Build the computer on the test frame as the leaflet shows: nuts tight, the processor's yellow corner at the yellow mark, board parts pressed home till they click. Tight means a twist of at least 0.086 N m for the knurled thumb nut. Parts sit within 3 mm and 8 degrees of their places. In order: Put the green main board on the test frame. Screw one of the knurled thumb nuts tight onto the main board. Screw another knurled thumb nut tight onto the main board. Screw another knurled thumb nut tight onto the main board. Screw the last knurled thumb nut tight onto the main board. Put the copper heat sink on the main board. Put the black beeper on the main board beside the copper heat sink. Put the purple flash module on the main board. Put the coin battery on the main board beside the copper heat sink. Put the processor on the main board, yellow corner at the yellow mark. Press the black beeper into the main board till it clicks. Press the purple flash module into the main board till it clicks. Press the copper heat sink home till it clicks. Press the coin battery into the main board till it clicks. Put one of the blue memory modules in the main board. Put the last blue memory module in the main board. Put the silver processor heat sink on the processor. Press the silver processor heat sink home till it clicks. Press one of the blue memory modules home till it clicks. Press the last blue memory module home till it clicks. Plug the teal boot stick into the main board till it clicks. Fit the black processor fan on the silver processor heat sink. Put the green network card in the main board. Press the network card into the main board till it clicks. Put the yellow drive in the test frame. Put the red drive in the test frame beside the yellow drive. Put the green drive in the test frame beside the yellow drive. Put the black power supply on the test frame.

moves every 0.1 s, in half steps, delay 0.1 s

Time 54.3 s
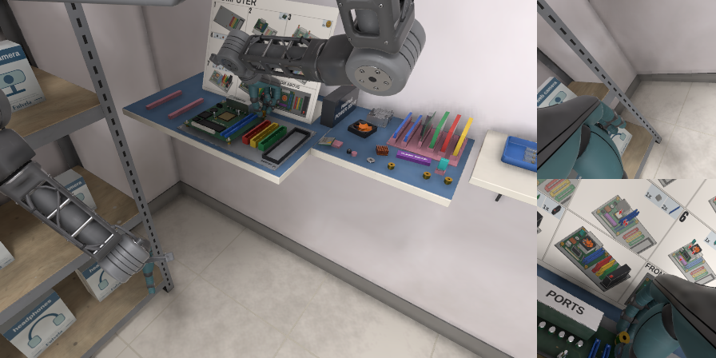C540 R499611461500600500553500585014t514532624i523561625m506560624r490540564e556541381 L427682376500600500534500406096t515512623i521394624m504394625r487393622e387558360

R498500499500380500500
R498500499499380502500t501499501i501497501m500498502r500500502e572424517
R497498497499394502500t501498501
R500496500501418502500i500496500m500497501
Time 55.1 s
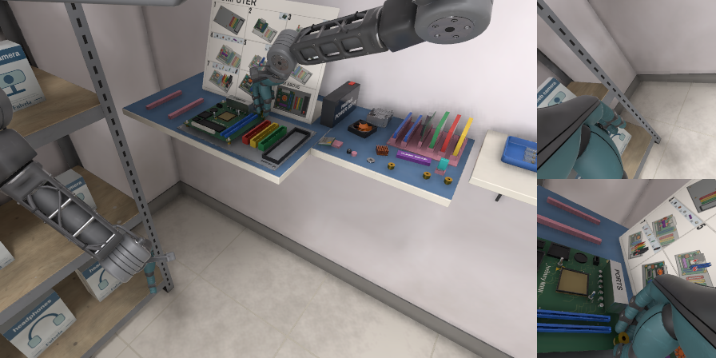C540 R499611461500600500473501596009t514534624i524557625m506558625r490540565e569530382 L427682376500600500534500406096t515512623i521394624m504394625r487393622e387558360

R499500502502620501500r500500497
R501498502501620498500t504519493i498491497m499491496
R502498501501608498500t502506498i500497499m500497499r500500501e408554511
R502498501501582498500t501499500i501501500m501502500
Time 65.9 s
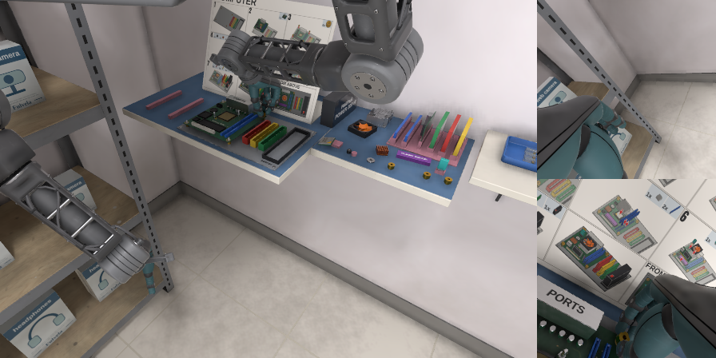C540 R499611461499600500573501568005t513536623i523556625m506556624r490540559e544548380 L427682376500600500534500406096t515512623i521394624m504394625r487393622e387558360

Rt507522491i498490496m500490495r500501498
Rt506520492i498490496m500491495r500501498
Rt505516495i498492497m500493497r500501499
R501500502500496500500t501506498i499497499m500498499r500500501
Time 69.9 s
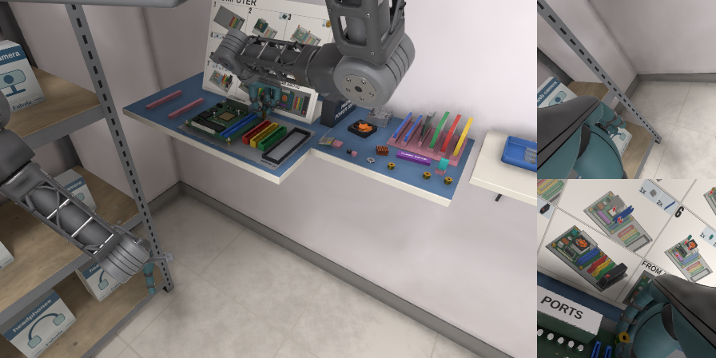C540 R499612461500600500566500576012t513533623i523559625m507559624r490540564e549546378 L427682376499600500534500406096t515512623i521394624m504394625r487393622e387558360

R501500502500388500500
R498498499499380502500e594430504
R499498498499380502500t501498501i500498501m499498502r500500503
R498498499499394502500t501498501
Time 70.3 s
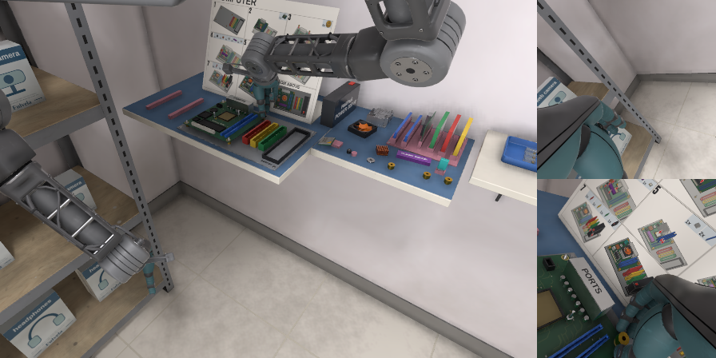C540 R499612461501600499493501600014t514531623i523560625m507561624r490540564e567533379 L427682376500600500534500406096t515512623i521394624m504394625r487393622e387558360

R498498499501418502500i500497501m499497501r500500502
R500498500501480502500t501505499i500499499m500499499e511480511
R502500501499546502500t502514497i499495498m500495498r500500498
R499502498498590501500t503523492i498490495m500491495r500500497
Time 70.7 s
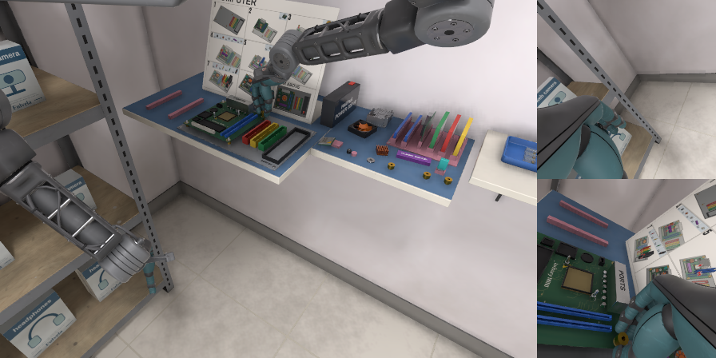C540 R500611461501600500458500591012t515532624i524558625m506558625r490540566e570529381 L427682376500600500534500406096t515512623i521394624m504394625r487393622e387558360

R498500501500610500500t503526490i498486495m499489495e435576471
R499500504502620501500t504524490m499490495r500500497
R501498502502620499500t503518493i498490496m499492496e402566501
R501498502501608498500t503506498i499499499m500498499r500500501
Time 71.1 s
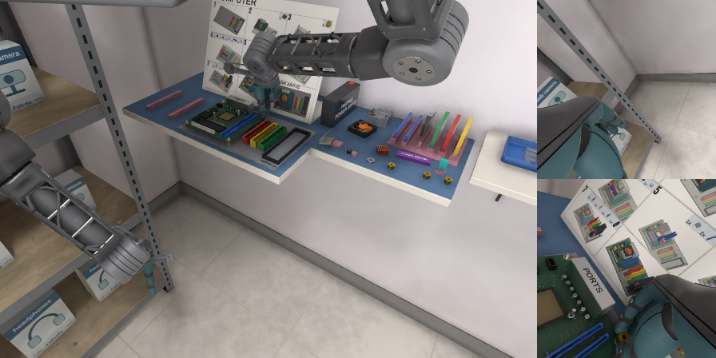C540 R499612461499600499534501594005t512536623i524555625m505555624r490540563e555544377 L427682376500600500534500406096t515512623i521394624m504394625r487393622e387558360

R501498502501582498500t502499500i500503500m501502500
R502498501501520498500t502497500i500505500m501504500
R501498502501456498500e544480497
R503500503501410498500
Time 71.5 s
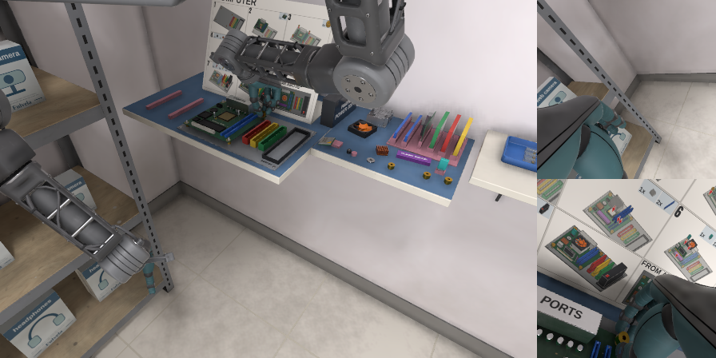C540 R499612461500600500566500576011t514533623i524559624m506558624r490540564e549547378 L427682376499600500534500406096t515512623i521394624m504394625r487393622e387558360

R501500502500388500500
R498500499499380502500e594428506
R498498499499380502500t501498501i500498501m500498502r500500502
R500498500499394502500
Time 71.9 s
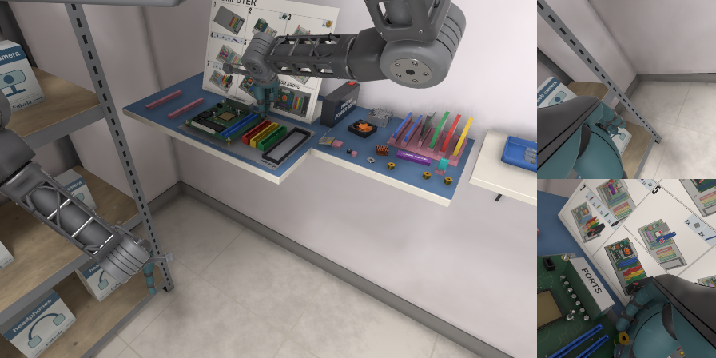C540 R499612461501600499493501600014t514532623i524561624m506559624r490540564e567533379 L427682376500600500534500406096t515512623i521394624m504394625r487393622e387558360

R501498498501418502500i500497501m500498501
R498498499501480502500t500504500i499499500m500499499
R500500500499546502500t501513497i499495498m500495497r500500498e483532479
R497502497498590501500t502523493i498490496m499490495r500500497
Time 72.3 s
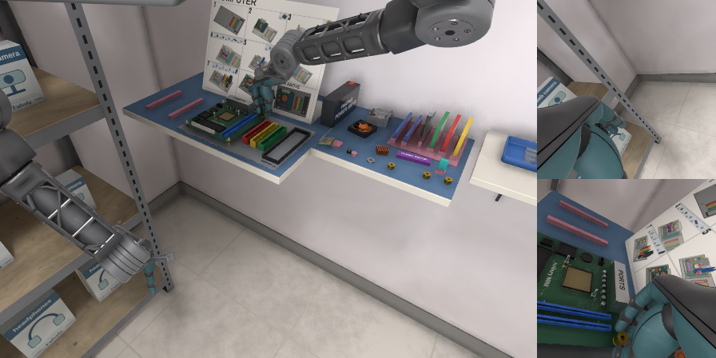C540 R500611461500600500458500591012t515531624i524559626m506557625r490540566e570530381 L427682376500600500534500406096t515512623i521394624m504394625r487393622e387558360

R499500502500612500500t503527489i498487495m499487494
R499498502502620499500t504525490r500500497e413576485
R501498502502620499500i497487495r500500497
R501498502502608499500
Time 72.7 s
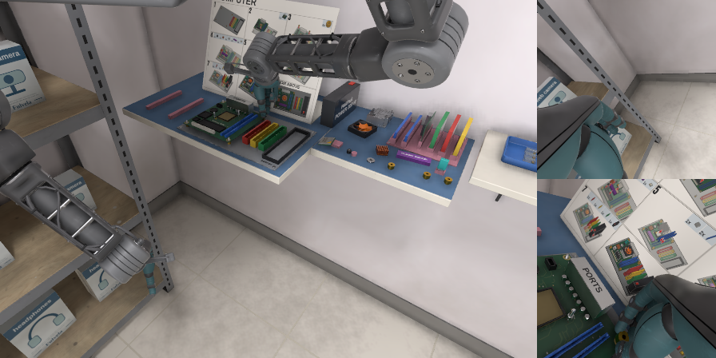C540 R500612461500600499534501594005t514536623i524557625m506555624r490540562e554544377 L427682376500600500534500406096t515512623i521394624m504394625r487393622e387558360

R501498502501588498500t505525489i497488495r500500497e415536515
R502498501501554498500
Rt505522491i498489495m500491495r500501497
Rt505523491m500490495
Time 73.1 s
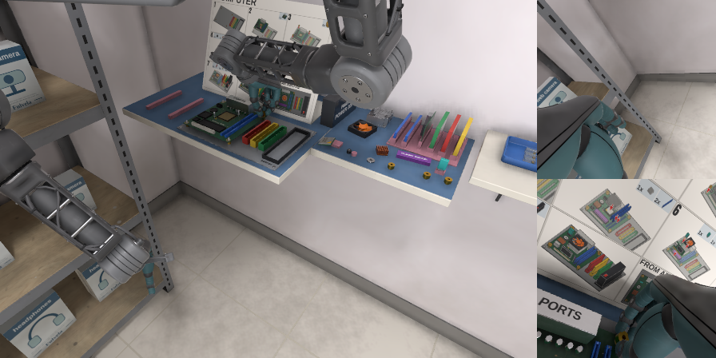C540 R499612461500600500576500565005t514536623i524557625m506554624r490540559e543549379 L427682376499600500534500406096t515512623i521394624m504394625r487393622e387558360

Rt504516494i498492497m500493497r500501498
Rt503513496i498493498m500494498
R501498502500496500500t501505499i499498499m500498499r500500501
R501500502500488500500t500499500i500501500m500501500
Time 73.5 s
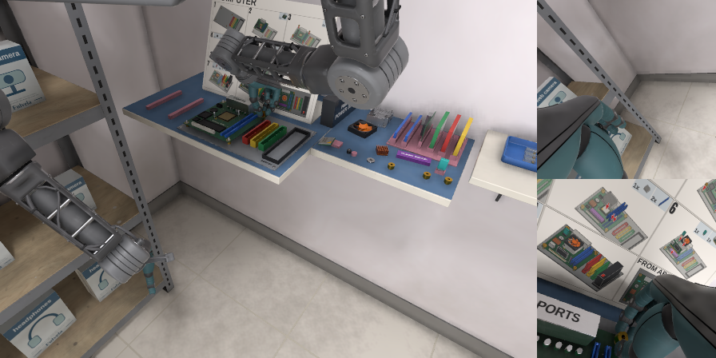C540 R500612461500600500576500565006t515535624i524557625m506555625r490541557e543549379 L427682376500600500534500406096t515512623i521394624m504394625r487393622e387558360

R501500502500464500500t500498500i500503500m500503500
R501500502500440500500t500497499i500505500m500505500
R501500502500412500500e583458493
R499500502500392500500i500502500
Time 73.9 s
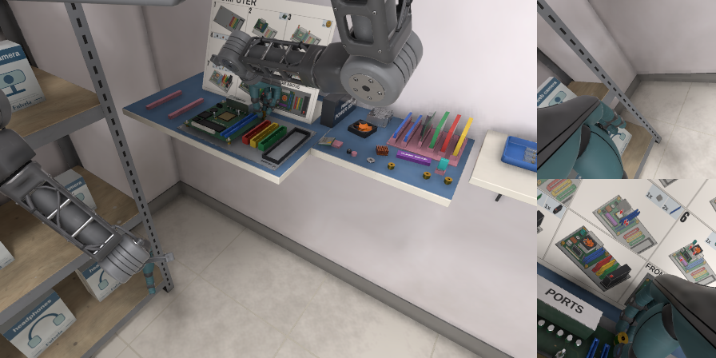C540 R500612461500600500552500585014t514531624i524561625m506558625r490541558e554544377 L427682376500600500534500406096t515512623i521394624m504394625r487393622e387558360

R500500500499382502500t500499500
R497500497499382502500t501504501i500497501m500497501r500499508e581424523
R497500497499394502500t501503501
R500498500499420502500t500504500i500495500
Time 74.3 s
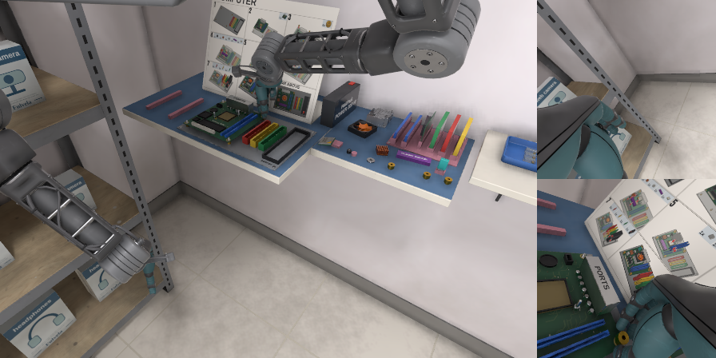C540 R499612461501600500473500596013t515531624i524561626m506559625r490540562e570530381 L427682376500600500534500406096t515512623i521394624m504394625r487393622e386559360

R500498500499482502500t500504500m500501499
R500500500499544502500t501509497i499495498m500495497r500500499
R498502499499590502500t502518494i498491497m499491496r500500497e454564461
R499500502500612500500t504524490i497487495m499488495
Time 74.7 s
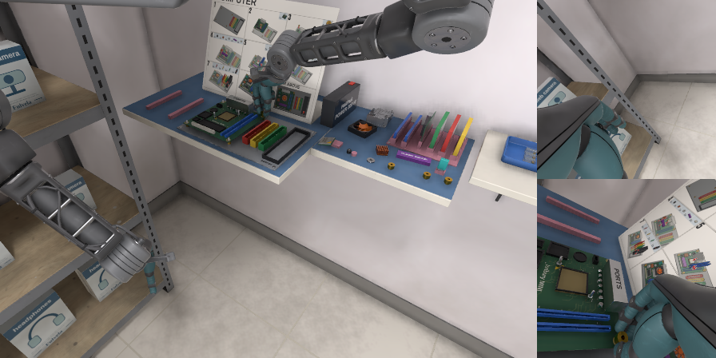C540 R500612461500600500472500596008t514534624i524558625m506557624r490540565e568533379 L427682376500600500534500406096t515512623i521394624m504394625r487393622e387558360

R499500502502620501500t504525489i497486494m499488494r500500497
R499498502502620499500t504519493i498490496m500494497e403568499
R499498502501608498500t502506499i499497499m501500500r500500501
R499498502501582498500t501498500i500501500m500504501
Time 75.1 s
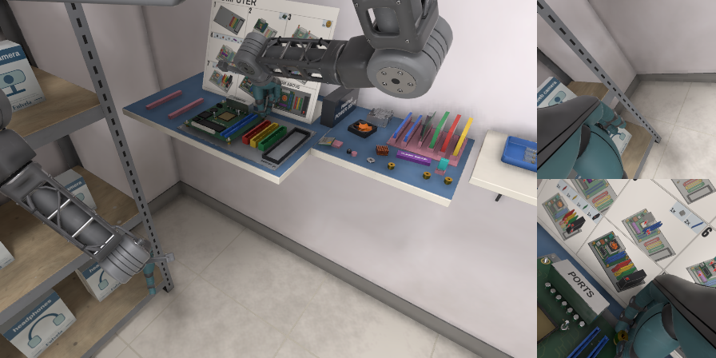C540 R500612461500600500552500585004t513536623i524558625m506552623r490540562e549547377 L427682376500600500534500406096t515512623i521394624m504394625r487393622e387558360

R499498504501520498500t501496500i500504500m500506501
R501498504500456500500t501496500i500505500m500506501e544480499
R501498504500410500500
R499500502500390500500i500502500
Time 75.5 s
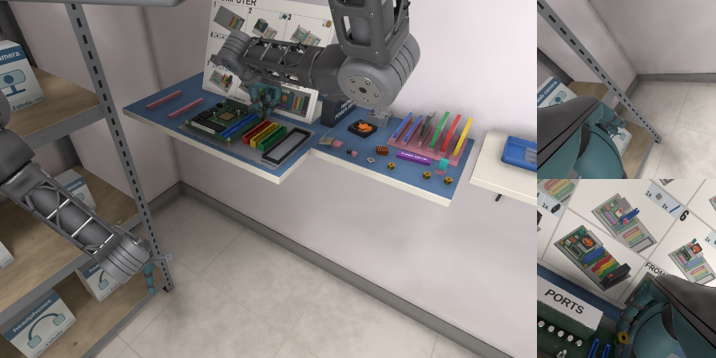C540 R500612462500600500553500585014t513531624i524562625m506558624r490540564e554545377 L427682376500600500534500406096t515512623i521394624m504394625r487393622e387559360

R498500499500380500500e594428506
R499500498499380502500t501505501i500495500m500498501r500500502
R501498498499394502500t501504501
R500498500501420502500t501505500i500495500r500500502
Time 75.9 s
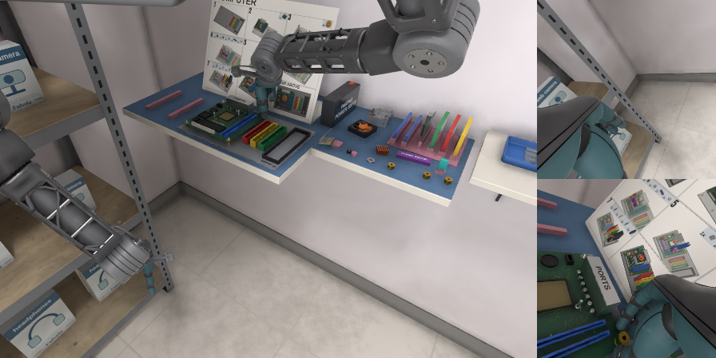C540 R499612461501600500473501596013t514532624i524561625m506559625r490540565e570530380 L427682376500600500534500406096t515512623i521394624m504394625r487393622e387558360

R499500502499482502500t501505498i499498499m500498499e511482513
R499500502499546502500t502515494i499494497m500493496r500500498
R498500499499590502500t502524490i498490495m500489494r500500497
R501498502502610501500t502520493i498492497m500492496e434574468
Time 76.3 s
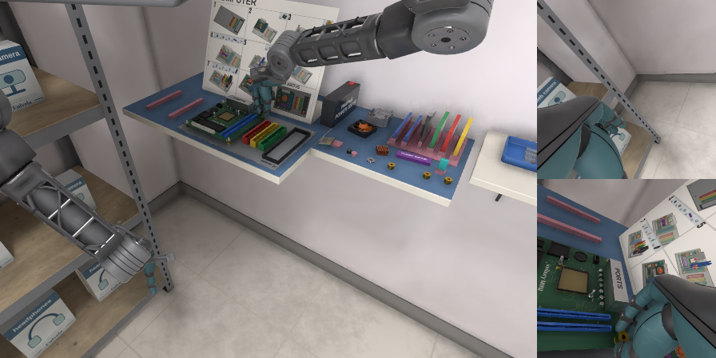C540 R500612461500600499473501596007t515536624i524558625m506557625r490540565e567534378 L427682376500600500534500406096t515512623i521394624m504394625r487393622e387559360

R501498504502620501500t503521492i498490497m499490496r500500497
R501496504501620498500t503523490i498489496m499489495r500500497e402566501
R503496503501608498500t504525489i498489496
R503498503501588498500r500500497
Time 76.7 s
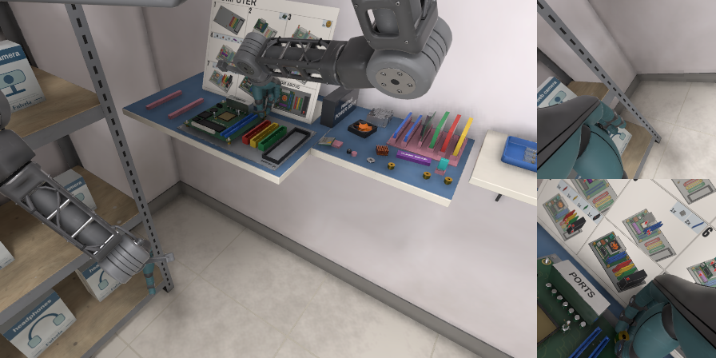C540 R499612461499600499552501585006t515536624i524557625m507556625r490540561e549547377 L427682376500600500534500406096t515512623i521394624m504394625r487393622e387559360

R501498502501552498500
R503496503501520498500
R503496503501504498500t503525489r500501498
hold
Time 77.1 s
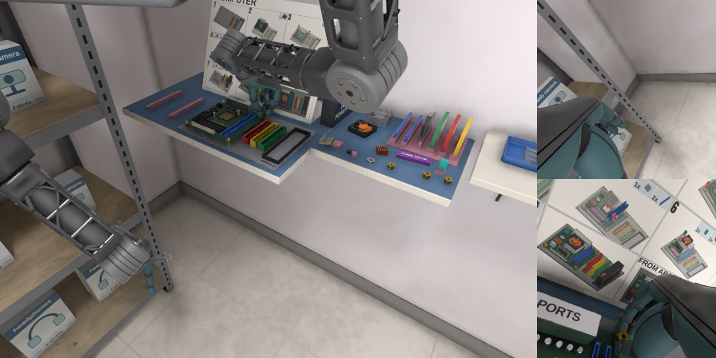C540 R499612461499600500576501565006t515536624i524557625m507556624r490540558e542550378 L427682376500600500534500406096t515512623i521394624m504394625r487393622e387559360

R503498503
Rt502518493i498492497m499493496
R503498503500496500500t500506498i499497499m499497499
R503498503500486500500t500499500i500501500m500501500r500500501
R503498503500464500500t500497500i500503500m501503500e539482500
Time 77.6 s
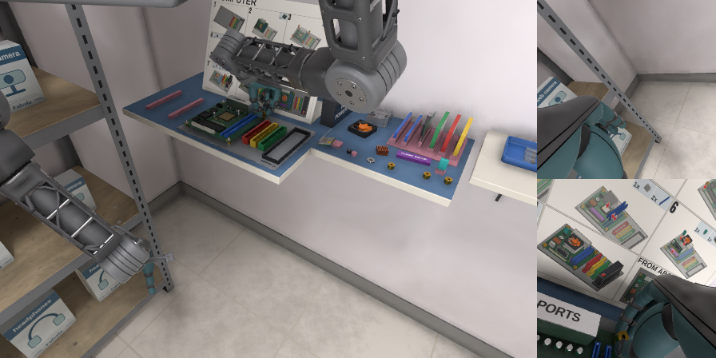C540 R499612461500600500575500566007t515535624i524557625m506556625r490541557e543550377 L427682376500600500534500406096t515512623i521394624m504394625r487393622e387559360

R503498505500440500500t500496500i500505500m501505500
R501498504500412500500
R500500500500390500500i500502500m500503500e594444496
R501500498500380500500
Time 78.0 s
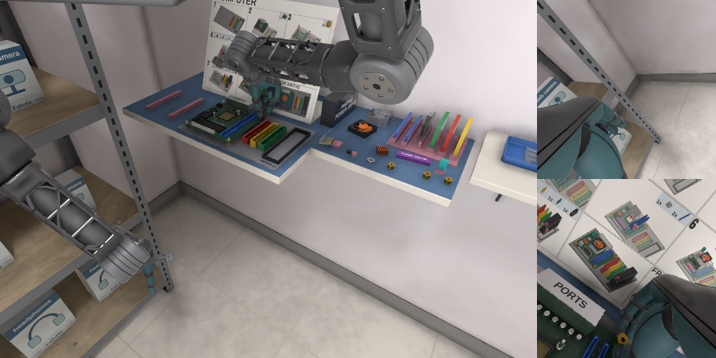C540 R500612462500600500535500594017t515530624i524562625m507560625r490541558e558542376 L427682376500600500534500406096t515512623i521394624m504394625r487393622e387558360

R499500498499382502500t500505501i500497501m499496501r500499508
R496500499499394502500m499496501e561424537
R498498499501418502500t500505500i500496500
R502498501499480502500t500505498i499498499m499498499
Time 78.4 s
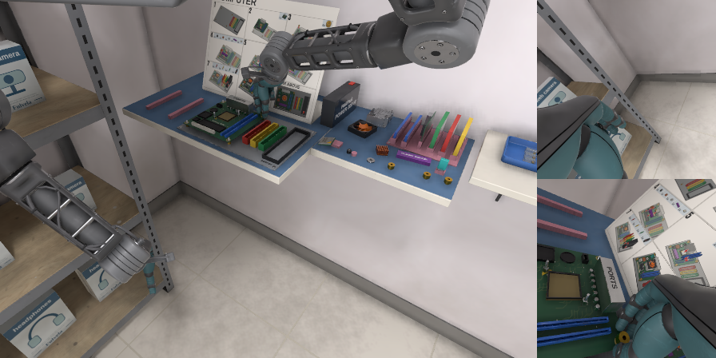C540 R499612461501600500459501591012t515533625i524560626m507558626r490540565e571527382 L427682376500600500534500406096t515512623i521394624m504394625r487393622e387558360

R500500500499544502500t501516494i498494497m499494496r500500498
R496502499499590502500t502524490i498489495m499490494r500500497e454566461
R499500502502612501500t504525489i498487495m500490494
R499498504502620499500t506524490i498486495m500491496r500500497e413574485
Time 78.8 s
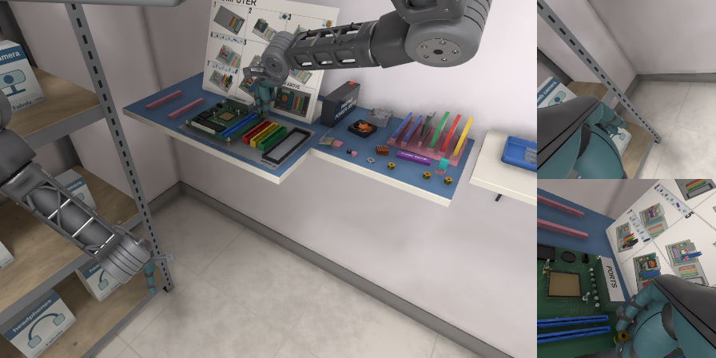C540 R500612461500600499492501600004t513537623i524559625m506554623r490540563e564538376 L427682376500600500534500406096t515512623i521394624m504394625r487393622e387558360

R499496504502620499500t505518493i498490497m500495498
R498496506501606498500t502506498i499497499m499499499r500500501
R499496504500582500500t500499500i499502500m500502500
R501498504500520500500t500497500i500504500m500504500e481506508
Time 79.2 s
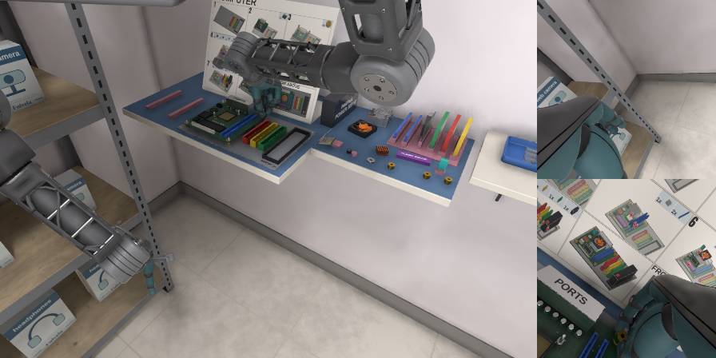C540 R500612461500600499565501576005t512536623i524558625m506553623r490540562e545549377 L427682376500600500534500406096t515512623i521394624m504394625r487393622e387558360

R501498504501456498500i500504500m500504500
R501498504502410499500
R499500502500388500500i499500500e598442497
R498500499499380502500t501501499i500499500
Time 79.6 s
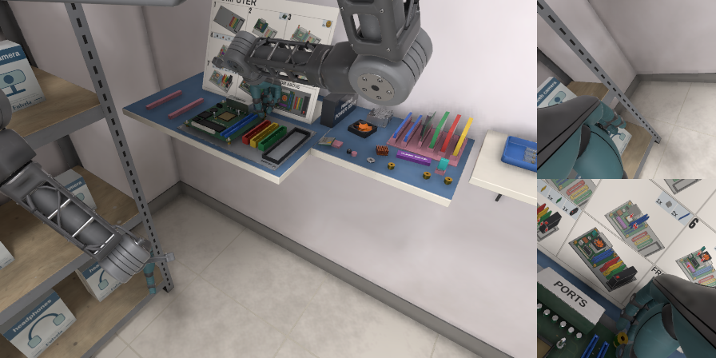C540 R500612461500600500535500594013t512532624i524562625m506558623r490540563e558542376 L427682376500600500534500406096t515512623i521394624m504394625r487393622e387558360

R500498500499382502500t503499501i500497501m501500503r500500503
R498498499499394502500t503499501e562422539
R500498500499418502500t502498501i500496500m501504502
R502500501499480502500t501505499i499498499m500499499r499500500
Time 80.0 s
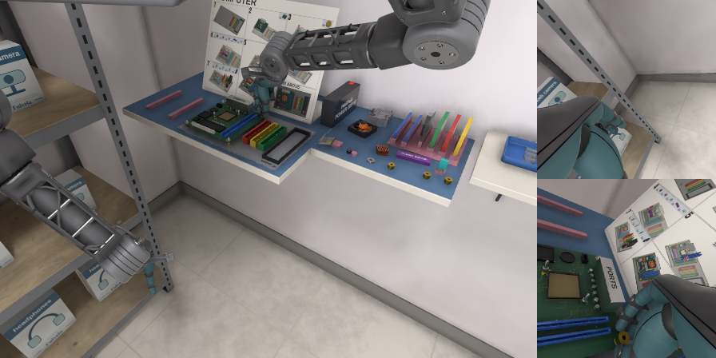C540 R499612461501600500459501591013t514531624i524560626m506558626r490540566e571527382 L427682376500600500534500406096t515512623i521394624m504394625r487393622e387558360

R500502500499544502500t502518495i498492497m499492496r500500497
R497502497500590500500t503527490i497488495m499486494e455568459
R499500502502612501500t504526489i498486494r500500497
R501498504502620501500r500500497e413574483
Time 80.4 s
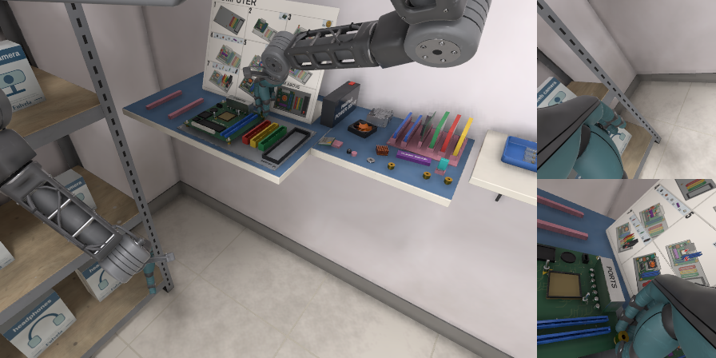C540 R500612461500600499492501600005t513536623i523558625m506555624r490540564e563538376 L427682376500600500534500406096t515512623i521394624m504394625r487393622e387558360

R499498504502620499500t506524490i497486495
R499496504501608498500t507524490r500500497
R499496504501588498500t508524490r500501497e415536517
R501498504501552498500
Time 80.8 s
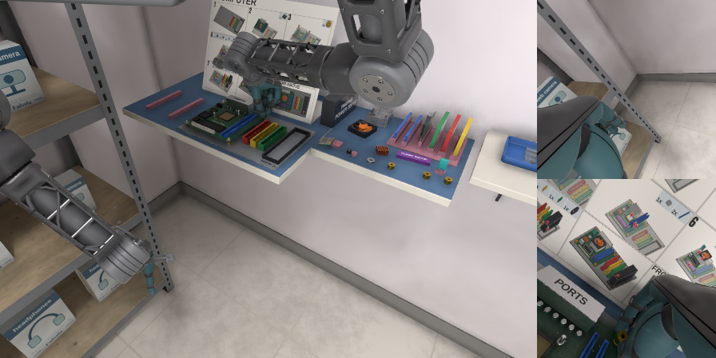C540 R500612461499600499566501575004t512537623i523558625m506553623r490540560e544549377 L427682376500600500534500406096t515512623i521394624m504394625r487393622e387558360

R501498504t508523490i498485494m500494497r500501497
hold
Rt507522491i498486494m500496498r500501498
Rt505516494i497490496m499497498
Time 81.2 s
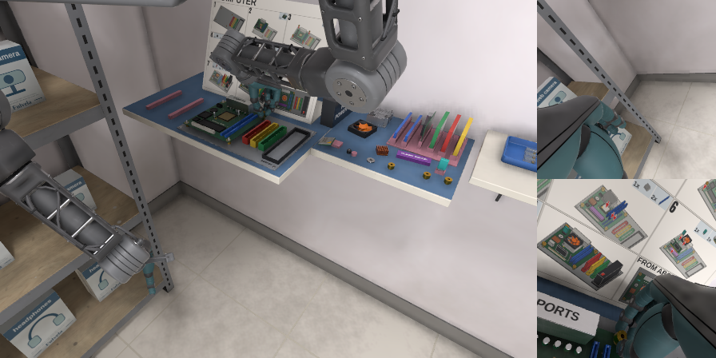C540 R500612461500600500576500565004t513537623i525558625m507553623r490542557e542550378 L427682376500600500534500406096t515512623i521394624m504394625r487393622e387558360

R500498506500496500500t502506499i499497499m500499500r500500501
R500498506500488500500t500499500i500501500m500501500
R501498504502464501500t500497500i500503500m500503500
R501498504502438501500t500496499i500505500m500505500
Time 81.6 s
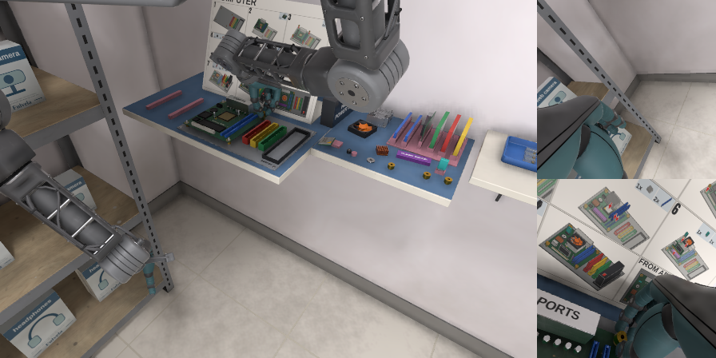C540 R500612461500600500569500573008t512534624i524559625m506554623r490542558e545549377 L427682376500600500534500406096t515512623i521394624m504394625r487393622e387558360

R500498506500412500500t501496500i499506500m500510501r500499504e584458493
R499500504500392500500t502496500i500503500m500511502r500499505
R498500499499382502500t502498501m500506502r500499506
R499500498499382502500t502499501i500496500m500498501r500499505e583422524
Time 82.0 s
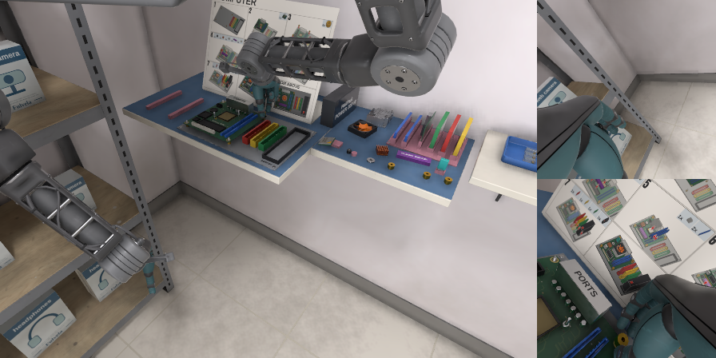C540 R500612461501600500504500600020t514529624i524564625m506565625r490541562e562539376 L427682376500600500534500406096t515512623i521394624m504394625r487393622e387558360

R498498499499394502500
R502498501499418502500t501501500i500496500m500495500r500500502
R502500501499482502500t500501500i500496500m500495500
R502500501499546502500t500508498i499498499m500498499
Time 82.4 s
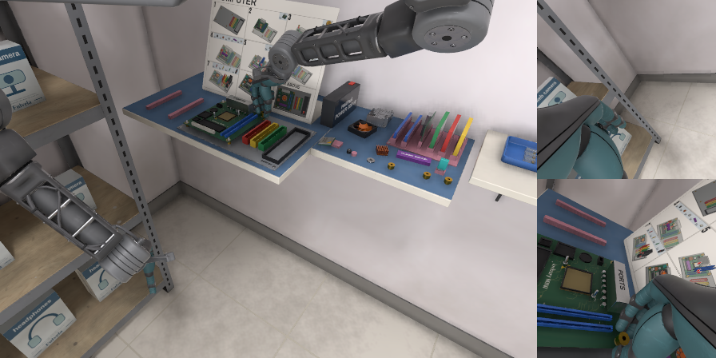C540 R500611462501600500454500589015t515529624i524560625m506559625r490540566e571528382 L427682376500600500534500406096t515512623i521394624m504394625r487393622e387558360

R497502497499590502500t501518495i498493498m500494497r500500497e454566461
R499500502500612500500t503526491i498489496m499491495
R503498505501620498500t503524490i498488495m499489494r500500497
R503498503501620498500t502518493i499492496m500493496e399566498
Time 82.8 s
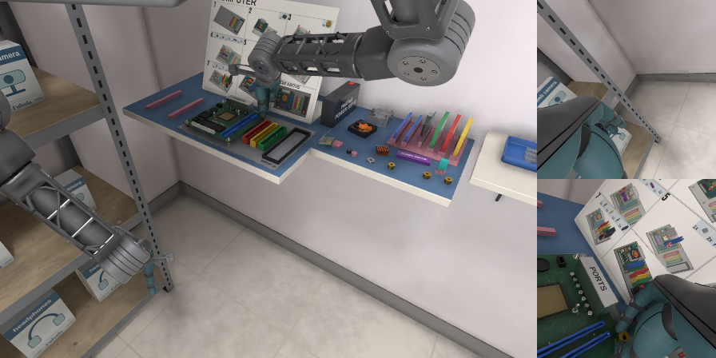C540 R499612461499600499523501597006t515536623i524557625m505556624r490540563e558542375 L427682376500600500534500406096t515512623i521394624m504394625r487393622e387558360

R503498503501608496500t501505498i499498499m501499499r500500501
R503496503501584496500t500498500i500502501m501502501
R503496503501522498500t500497500i499504501m500503501
R503498503501456498500e547480496
